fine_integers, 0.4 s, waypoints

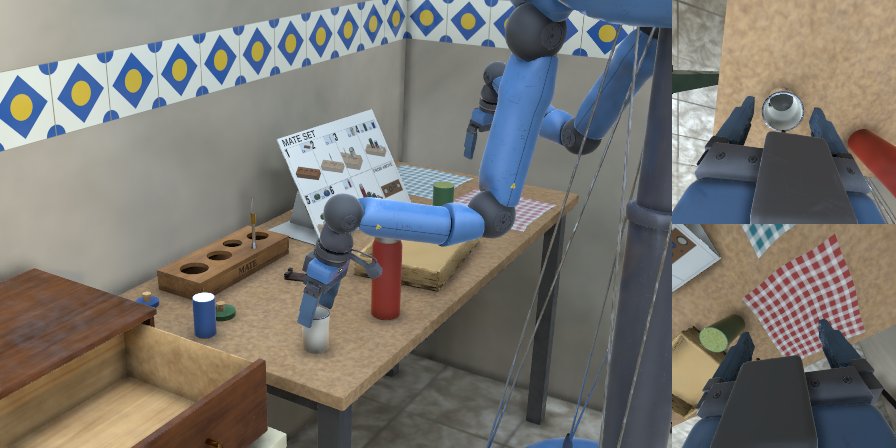R 603 -260 180, 17 -1 -99, -5 -100 0, 94. L 258 603 86, 24 11 -96, 41 -91 0, 80. Base. Camera -965 1555 866, 72 -59 -36, -63 -77 0
60274,-26020,17952,31243,-823,2671,9400,25764,60324,8592,-29937,-6469,-4016,8021,0,0,0

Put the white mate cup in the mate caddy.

60290,-26012,17948,31240,-822,2670,9400,26088,60509,6194,-29919,-6470,-4028,8021,-11,-21,0
